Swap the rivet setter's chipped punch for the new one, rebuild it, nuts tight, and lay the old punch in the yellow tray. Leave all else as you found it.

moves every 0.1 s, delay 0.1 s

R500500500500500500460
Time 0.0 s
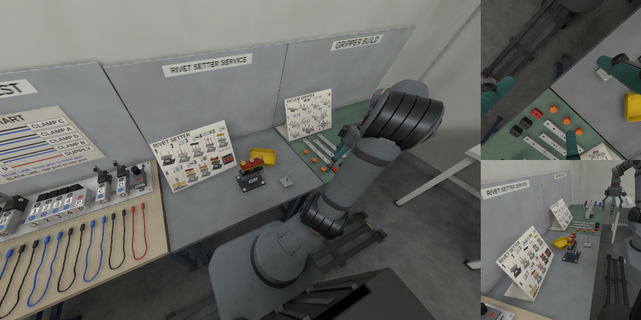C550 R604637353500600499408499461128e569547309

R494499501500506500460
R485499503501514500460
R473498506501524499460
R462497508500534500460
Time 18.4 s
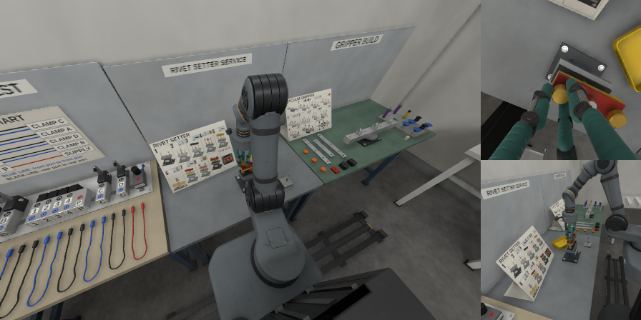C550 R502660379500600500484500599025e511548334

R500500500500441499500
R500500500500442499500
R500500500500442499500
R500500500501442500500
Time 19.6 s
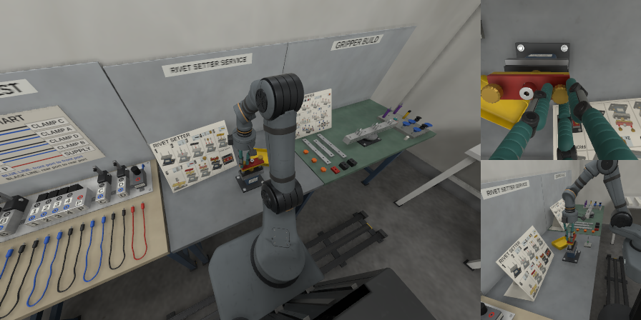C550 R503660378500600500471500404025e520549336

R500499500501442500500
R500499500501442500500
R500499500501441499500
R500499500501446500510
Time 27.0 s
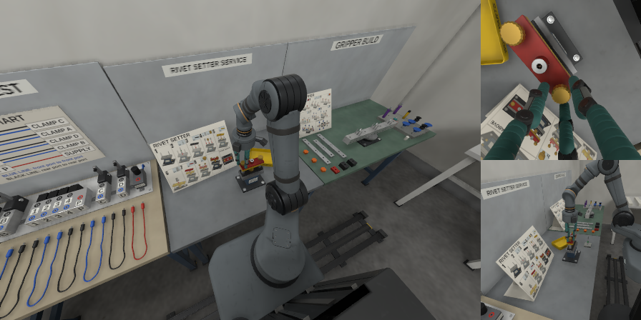C550 R502660379500600500540500408035e522550336

R501500500500559500500
R500500500500558500500
R500500500500558501500
R500500500500559501500
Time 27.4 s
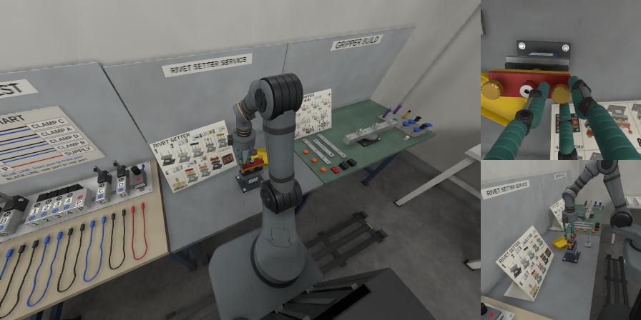C550 R502660379500600500454500411035e519549336

R500500499500559500500e497500499
R500500500500558500500
R500500500500558500500
R500500500500559501500
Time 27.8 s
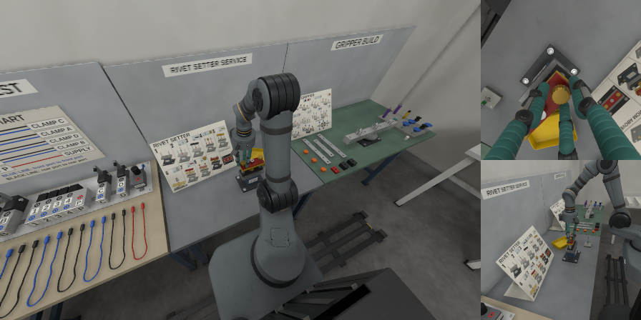C550 R502660379500600500402500481035e518549335

R500500500500558500500
R500500500500558500500
R500500500500558500500
R500500500500558500500
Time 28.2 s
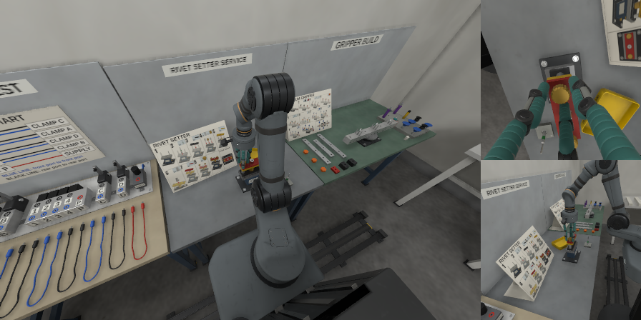C550 R502660379500600500423500564035e515548335

R500500500500559500500
R500500500500558500500
R500500500500558500500
R500499500500558500500
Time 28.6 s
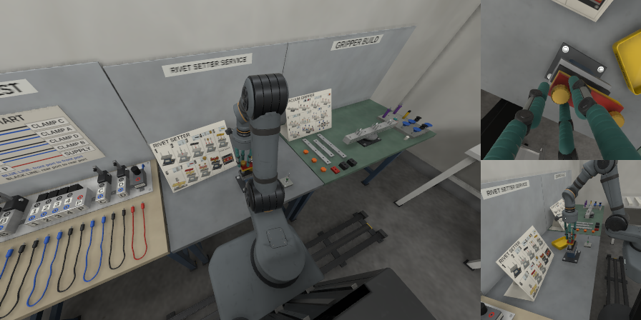C550 R503660379500600500502500600035e511548334

R500499500500559500500
R500500500500559500500
R500501500500554500482
R500500500500533499500
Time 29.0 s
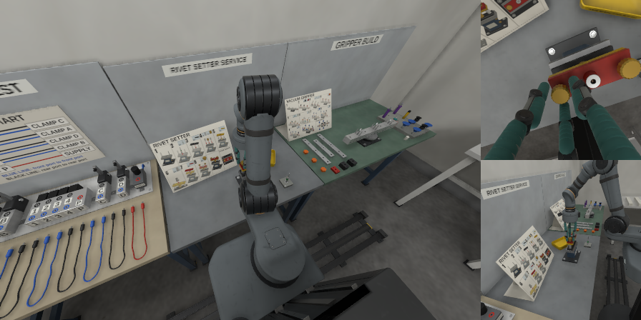C550 R502660379499600500580501561035e508548333

R500500500500511499500
hold
hold
hold
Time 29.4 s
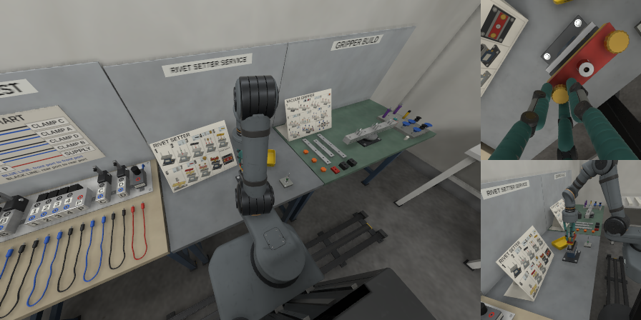C550 R502660379500600500594500534026e506549333

hold
hold
R500500500500496500500
R500500500500475500500
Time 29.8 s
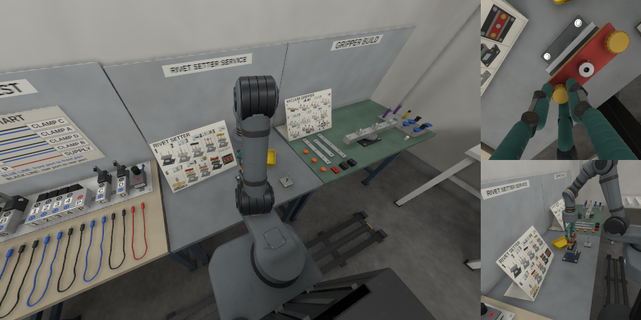C550 R502660379500600500594500535025e506549333

R500500500500453500500e509499502
R500500500500444499500
R500500500500442499500
R500500500500441499500
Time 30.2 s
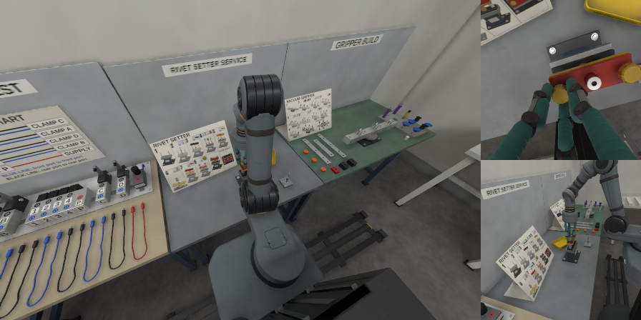C550 R502660379500600500567500574025e509548333

R500499500500441500500
R500499500500442500500
R500499500501442500500
R500499500501442500500
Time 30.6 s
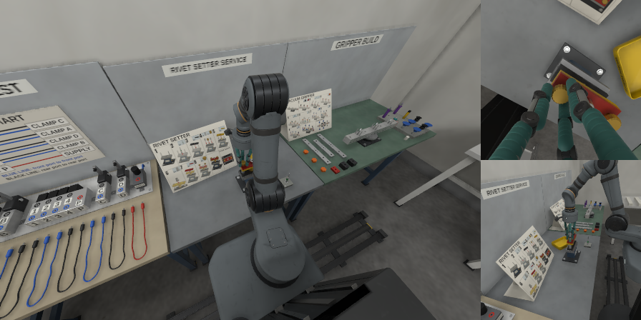C550 R502660378500600500473500596025e512548334

R500499500500442499500
R500499500500442499500
R500499500501441500500
R500499500501441500500
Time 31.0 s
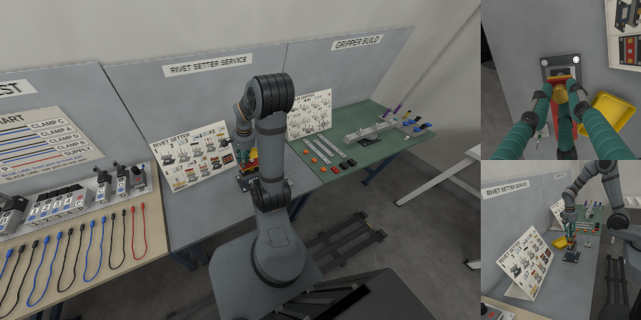C550 R502660378500600500408500540025e515548334

R500498500501441499500
R500498500501441499500
R500498500500442500500
R500498500500442500500
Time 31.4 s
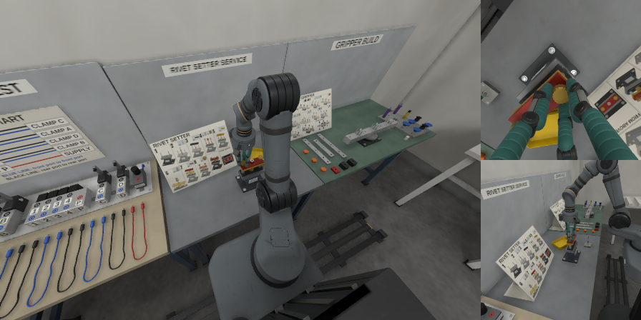C550 R503660378500600500412500453025e518549335

R500498500501441500500
R500498500501442499500
R500498500501442499500
R500497500501441500500
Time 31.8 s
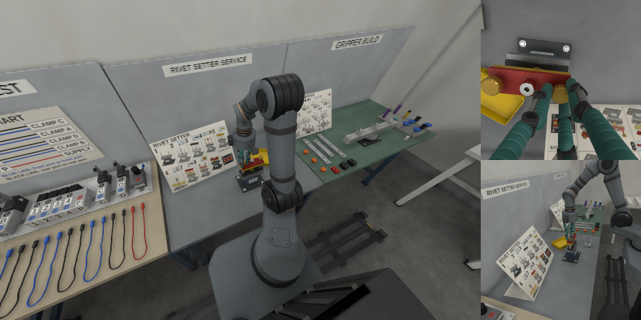C550 R503660378500600500470500405025e521549335

R500499500500441500500
R500500500500442499500
R500500500500446499500
R500500500500466500500
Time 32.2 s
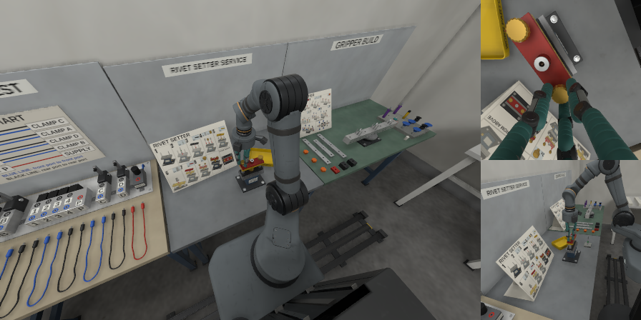C550 R502659379500600500565500424025e522550335

hold
hold
hold
R500495500500500500500
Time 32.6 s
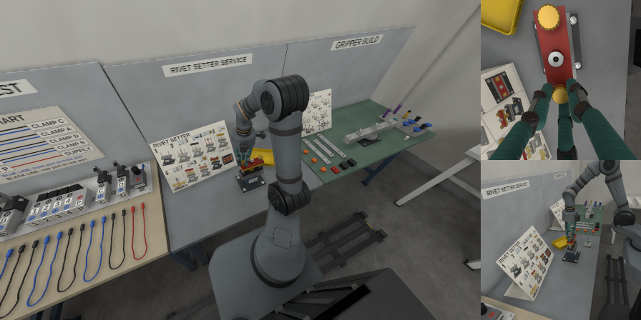C550 R502659379500600500584500446025e523550335

R500489499
R500485499
R498484499500503500500
R487489497499516500500
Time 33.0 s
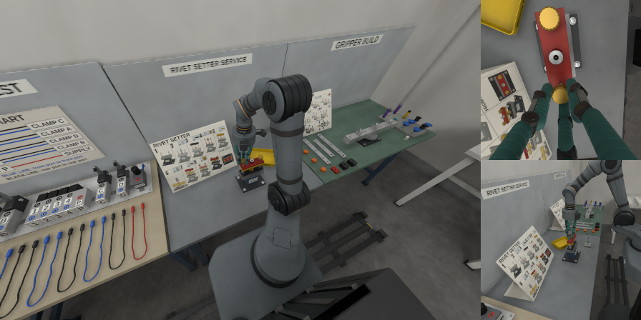C550 R502655379500600501584501446025e524549333

R474497494499531500500
R462508490500540500500
R456517488500543500500
R454521487500544500500
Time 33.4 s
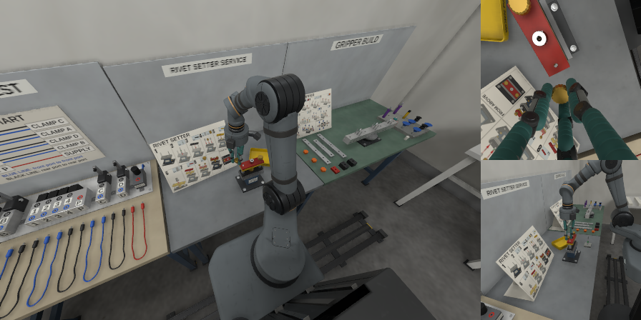C550 R492654376500600500556500417025e518549332

R454521488500545501500
R454521488500545501500
R454520488500545501500
R454520488500546501500
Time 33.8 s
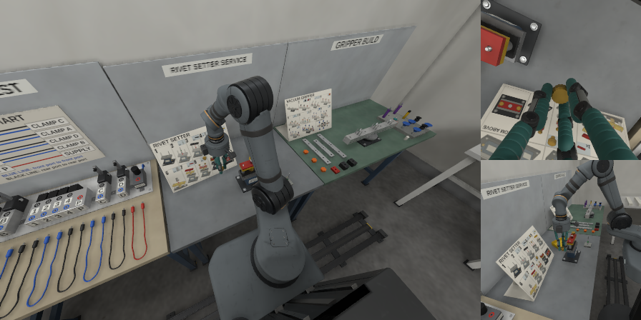C550 R475662371501600500500500400025e501552336

R454520488501545501500e464513503
R454520488501545501500
R455521488500545502500
R457524488500545502500
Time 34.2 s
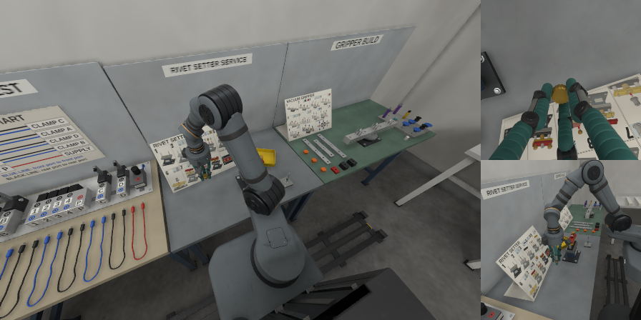C550 R452673366501600500430501429025e483558338

R462528490501544501500
R472535493501541501500
R483540496500534501500
R493539499500520501500
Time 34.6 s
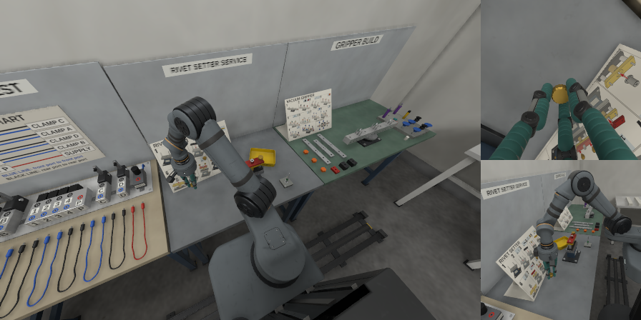C550 R436686361501600500401501486025e466567339

R499533501501507501500
R501525501
R501518501
R501512501
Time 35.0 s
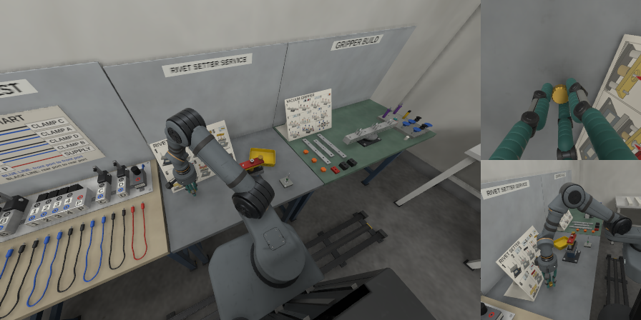C550 R434701361501600500400501505025e459576342

R501509500500500500517
R500505500
hold
R500500500
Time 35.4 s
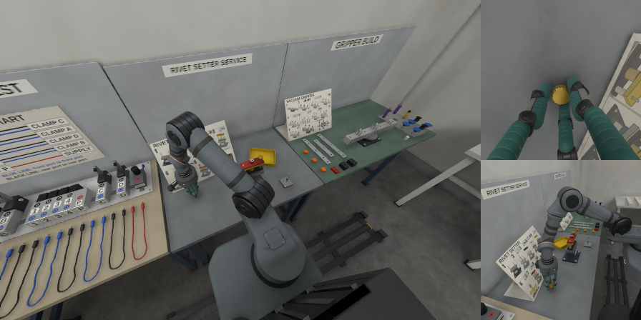C550 R434705361500600500400500504033e457580344

hold
hold
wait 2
R500491500
R500482500
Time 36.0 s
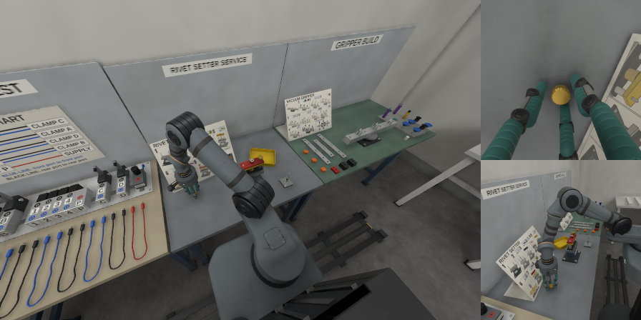C550 R434705361500600500400500504043e457580344

R501474500
R501468500500502500500
R502461501500510500500
R505458501499520500500
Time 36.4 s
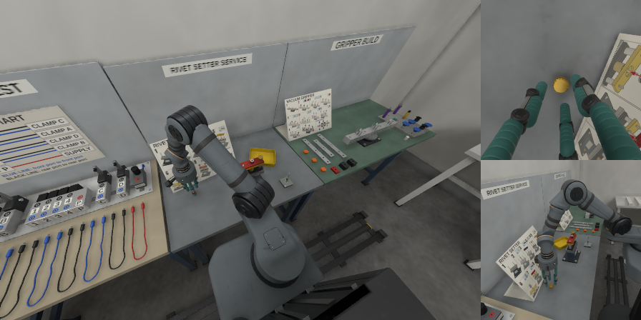C550 R434694361500600501400500506043e462572341

R512456503499528500500
R520457506499533500500
R529462509499536499500
R536468511499538499500
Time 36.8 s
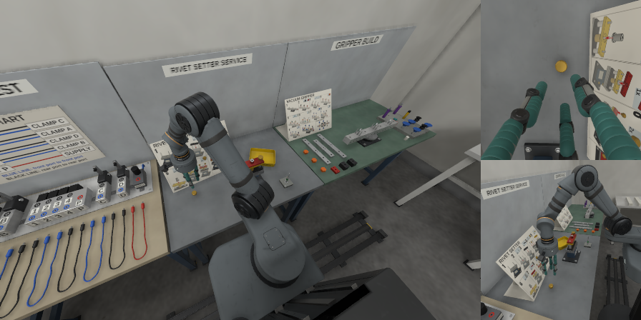C550 R439675363499600500410499543043e473560336

R541476513500538499500
R545483514500538499500
R547487515499537500500
R547488515499536500500
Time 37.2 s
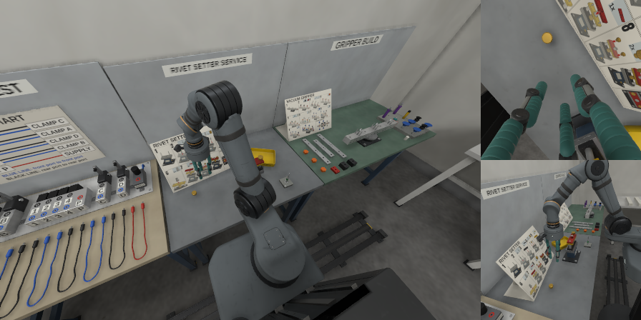C550 R456663368500600501448499585043e487552333

R548489515499536499500
R547490514500536499500
R547489515500536499500
R547489515500536499500
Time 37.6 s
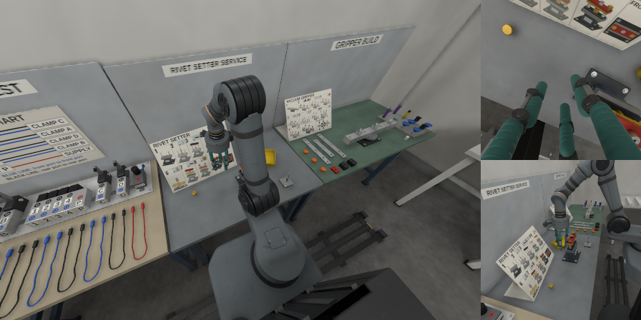C550 R477658374499600500501500600043e500549332

R547489515500535499500
R547489515500535499500
R547489515499535499500e523499504
R547489515500535500500
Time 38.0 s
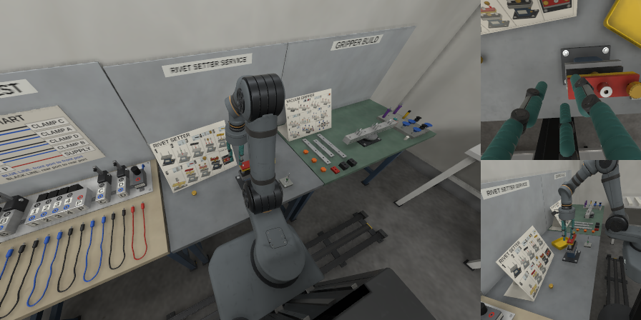C550 R498653380499600500553500585043e510548331

R548490515500535500500
R545491513500535499500
R536500511500532499500
R526511509500527499500
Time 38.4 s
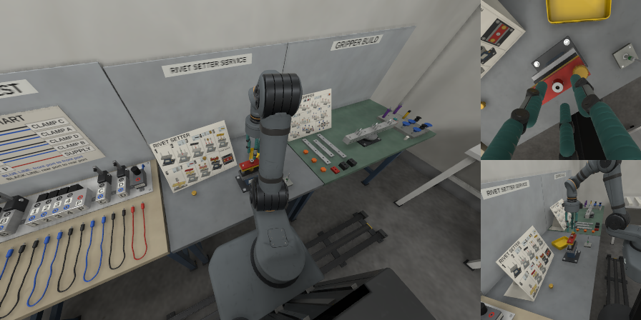C550 R518649386499600500589501545043e519548334

R514519505500515499500
R504522502
R499521500
R499518500501500500474
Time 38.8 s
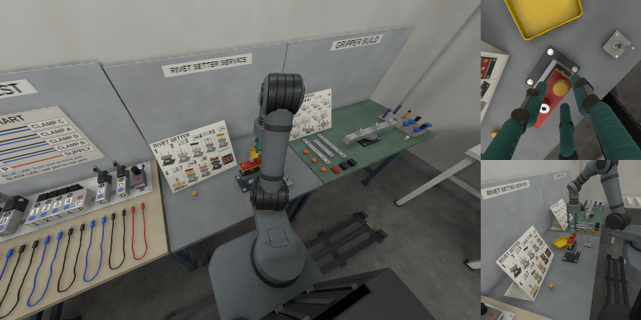C550 R526656389500600500598500521043e522550339

R499511499
R500503500
hold
hold
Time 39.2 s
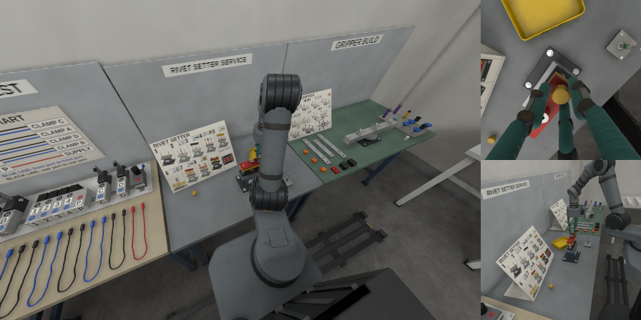C550 R525661389500600500598500521029e522551341

hold
hold
hold
hold
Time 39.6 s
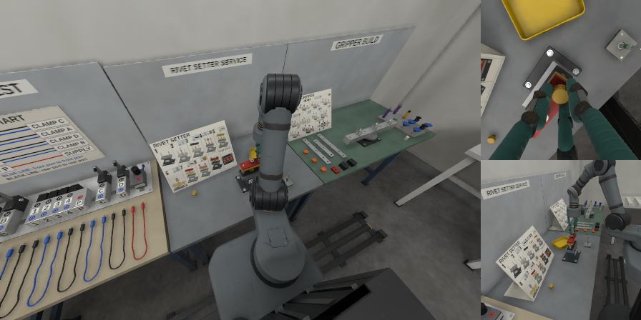C550 R525661389500600500598500521025e522551341

hold
R500500501500475499500
R500500501500450499500
R500500501500441499500
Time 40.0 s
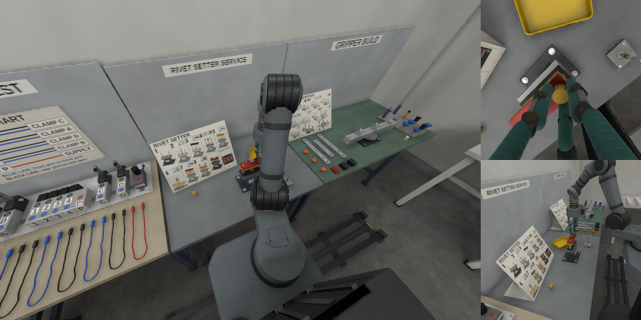C550 R525661389500600500589500545025e522551342

R500500501500441499500
R500500501500441499500
R500500501500441499500
R500500501500441499500
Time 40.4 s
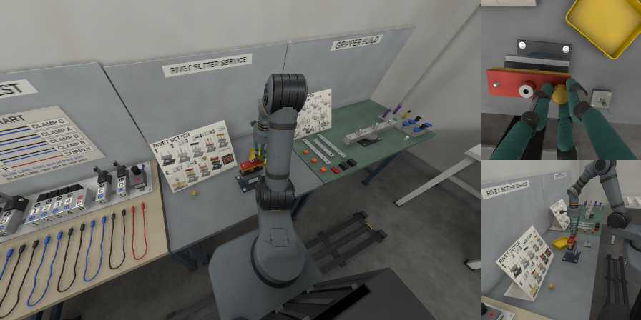C550 R525661389500600500521500598025e525551342

R500500501500441499500e510501499
R500500501501441499500
R500500501501441500500
R500500501500441500500
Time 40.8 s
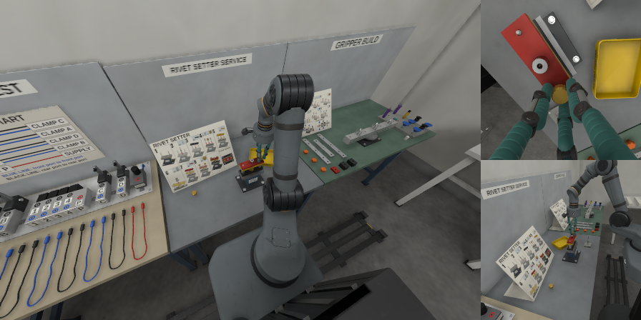C550 R525661389500600500437500578025e529551342

R500500501500441499500
R500500501501441499500
R500500501501440500500
R500500501501440500500
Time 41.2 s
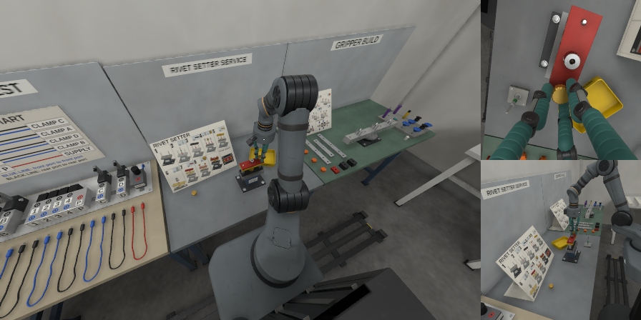C550 R525661389500600500401500512025e531552342

R500500501501441500500
R500500501501442499500
R500500501501442499500
R500500501501441500500
